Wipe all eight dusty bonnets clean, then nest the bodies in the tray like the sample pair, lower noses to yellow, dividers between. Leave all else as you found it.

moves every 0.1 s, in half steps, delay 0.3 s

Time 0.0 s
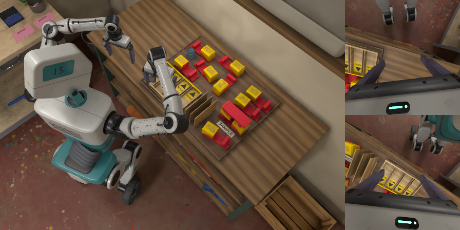C564 R475817444500600500408500539128e494764373 L420830500500600500408500539128e346775500

hold
R500496500 L500496500
R500484500e500484500 L500484500e500484500
R500468500e500466500 L500468500e500466500
R500456500e500456500 L500454500e500456500
R500448500e497454501 L500448500e501454498
R500448500e497454501 L500450500e501456498
R500456500e500458500 L500458500e500458500
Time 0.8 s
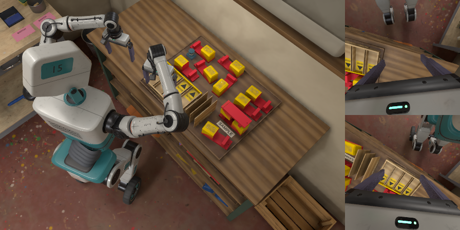C564 R475812445500600500408500539128e494761373 L420825500500600500408500539128e346771500

R500460500e500460500 L500460500e500458500
R500460500e500460500 L500460500e500460500
R500460500e500460500 L500460500e500460500
R500462500e500460500 L500462500e500460500
R500466500e503462499 L500466500e499462502
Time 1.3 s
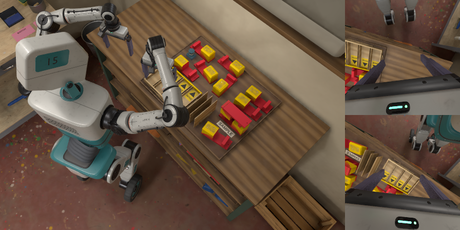C564 R475799444500600500408500539128e493749373 L420812500500600500408500539128e346759499

R500476500e504466501 L500476500e498468503
R500490500
hold
hold
hold
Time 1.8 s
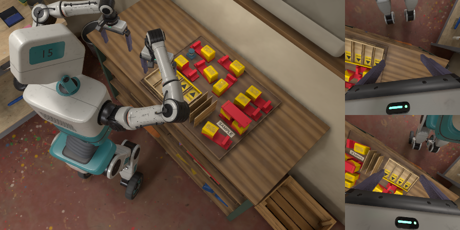C564 R475790444500600500408500539128e494738373 L420803500500600500408500539128e346749500

hold
hold
B500500496
B500500490
B500500483
B500500477
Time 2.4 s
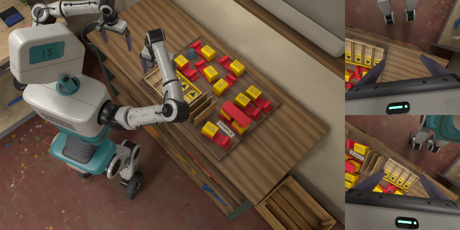C564 R475791444500600500408500539128e494738373 L420803500500600500408500539128e346749500

B500500470
B500500464
R501500498 L501498498 B500500458
B500500453
L501500498 B500500447
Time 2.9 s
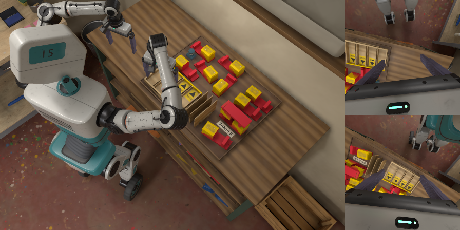C564 R478791437500600500411500546128e492738365 L427803497500600500411500546128e353749502

B500500442
B500500437
B500500433
B500500429
B500500426
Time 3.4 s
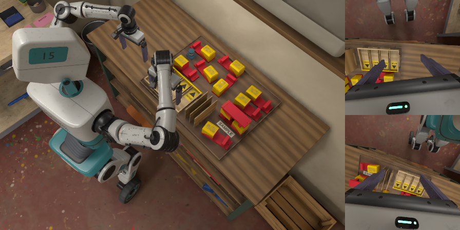C564 R483791417500600500421500562128e483738343 L444803485500600500421500561128e373749504

B500500423
R499500497 L501498498 B500500420
B500500418
B500500417
B500500416
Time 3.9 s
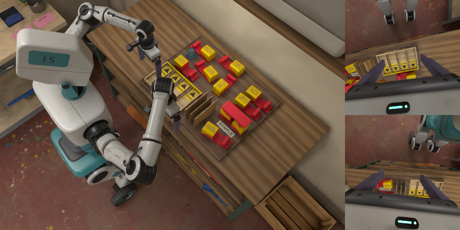C564 R483791387500600500441500581128e463738316 L465803463500600500441500580128e401749500

B500500416
B500500416
B500500417
B500500418
B500500419
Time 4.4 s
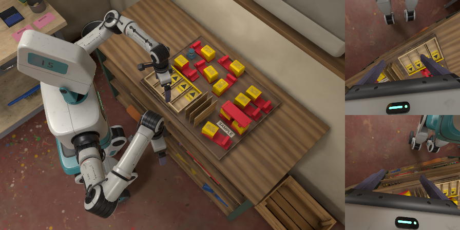C564 R474791353500600500469500595128e432738292 L480803431500600500469500595128e431749487

B500500421
B500500425
B500500428
L502500501 B500500432
B500500436
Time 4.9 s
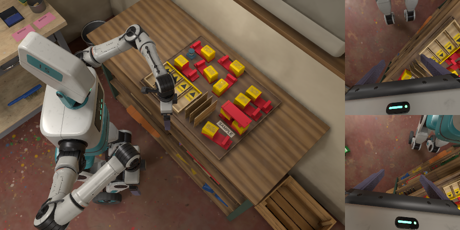C564 R454791325500600500500500600128e396738279 L484803397500600500500500600128e454749465

R502500501 B500500440
B500500445
B500500450
B500500456
L499500502 B500500462
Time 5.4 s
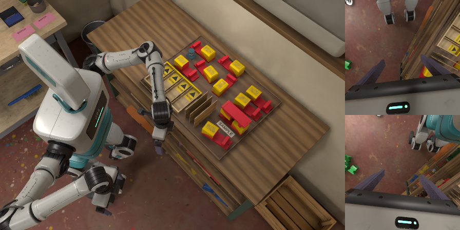C564 R433791307500600500525500597128e365738278 L480803370500600500525500597128e468749443

B500500468
L502500501 B500500474
R502500501 B500500481
B500500487
L501500503
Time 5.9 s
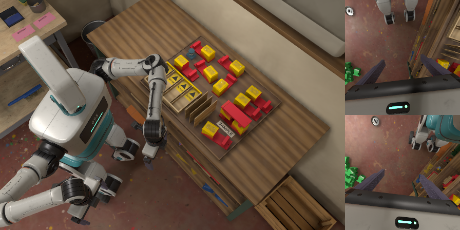C564 R417791299500600500540500592128e345738281 L474803353500600500540500592128e474749427

B504500499
B514500500
R503500499 B528500500
B541500500
B550500500
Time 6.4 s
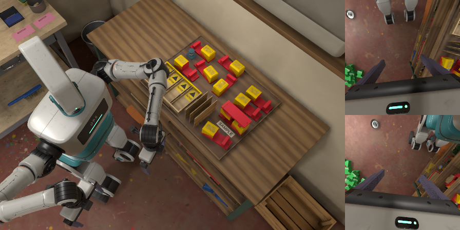C564 R413791297500600500544500590128e341738282 L472803349500600500544500590128e476749423

B557500500
B561500500
B563500499
B561500499
B556500500
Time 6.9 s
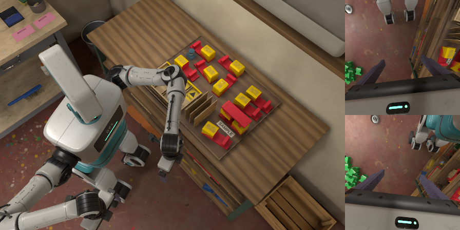C564 R433790287500600500544500590128e361738272 L492803339500600500544500590128e496749413

B549500500
B539500500
B527500500
B514500500
B504500502
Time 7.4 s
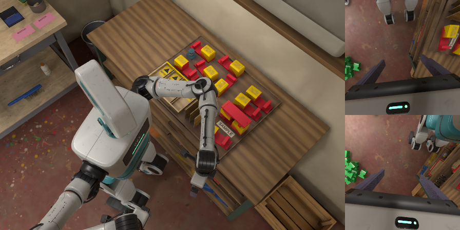C564 R464791272500600500544500590128e394738257 L523803324500600500544500590128e528749397

B500500509
B500500518
B501500528
B502500537
R502500501 L502500501 B503500545
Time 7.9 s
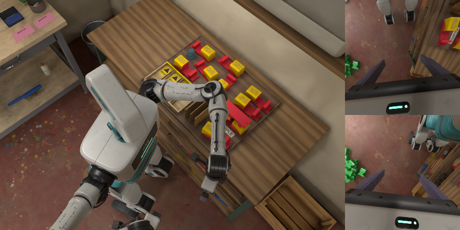C564 R470790270500600500543500590128e398738255 L528803323500600500543500590128e531749397

B504500552
B504500559
R502500501 L501500503 B504500566
B504500571
B504500575
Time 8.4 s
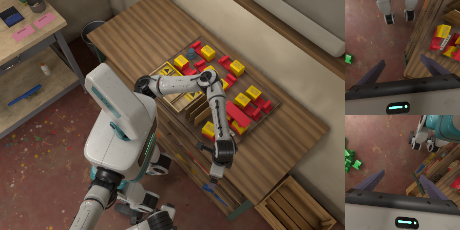C564 R488791278500600500527500596128e423738250 L537803340500600500527500596128e526749416

B504501578
B504501580
B504500581
B504500580
R500500500 B505500579
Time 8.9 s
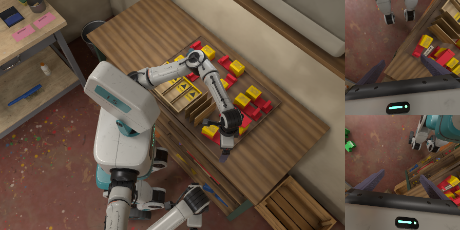C564 R512791295500600500502500600128e453738251 L543803367500600500502500600128e516749436

B505500576
B504500573
B503501568
B503501562
B503500555
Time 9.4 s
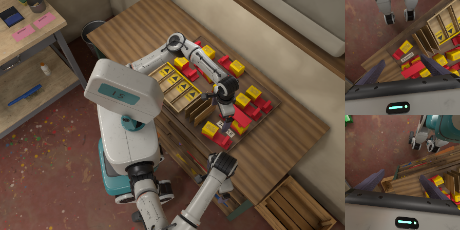C564 R534791322500600500472500596128e491737263 L542803400500600500472500596128e495749458

B503500548
R499500497 L501500498 B502500540
L501500498 B502500531
R499500497 B501500522
B501500512
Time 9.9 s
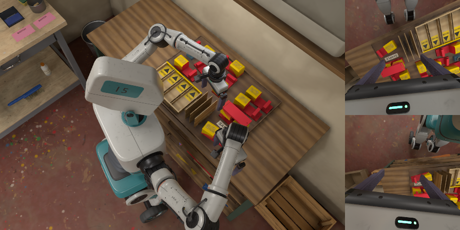C564 R544791347500600500451500587128e515737279 L535803424500600500451500587128e476749470

R499500497 L499500497
hold
hold
hold
hold
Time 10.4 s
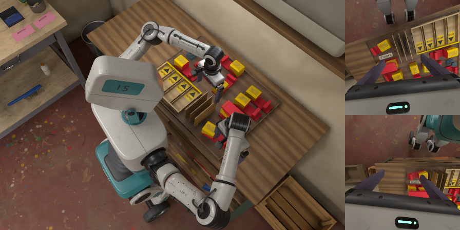C564 R546790354500600500445500584128e522738285 L532803432500600500445500584128e470749472

hold
R502500497500502500500
R505500492501506498500
R510500485503510499500
R513500480504514501500e490510482
R519500474506520499500e486512477
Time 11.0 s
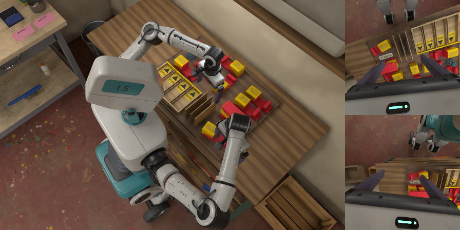C564 R547790353501600500447500585128e522738284 L532803431500600500445500584128e470749472

R521500468506524499500e485520471
R522504462507526500500e486526467
R523508460509528501500e485532464
R523512458511530502500e485538464
R523516458511532505500e487544465
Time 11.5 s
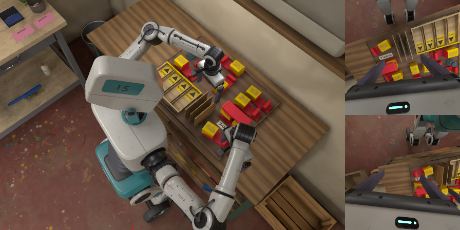C564 R551791347501600505462496592128e520742278 L532803431500600500445500584128e470749472

R522520459510534507500e490546467
R521528464510534507500e495552471
R521534468511532509500e499556473
R518540476511530512500e505564477
R517544485510528511500e511566483
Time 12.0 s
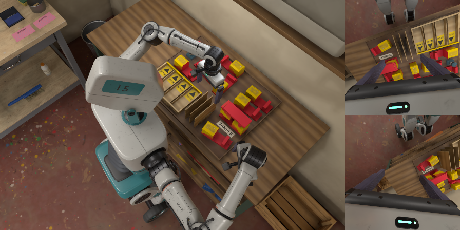C564 R558796335500599517495483598128e516757267 L532803431500600500445500584128e470749472

R515546495508526513500e517564492
R513546506507522514500e523558501
R513548516505520515500e531556508
R512546525501516513500e538552515
R511542534500512512500
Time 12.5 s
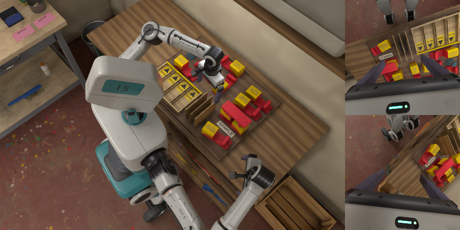C564 R562806332494596527520475595128e519771263 L532803431500600500445500584128e470749472

R510536540498510511500e545542530
R509532544495510508500e546532535 Le500498500
R508526546491508506500e547520538
R510520547489506502500e549510542
R511516545487504498500e545500541
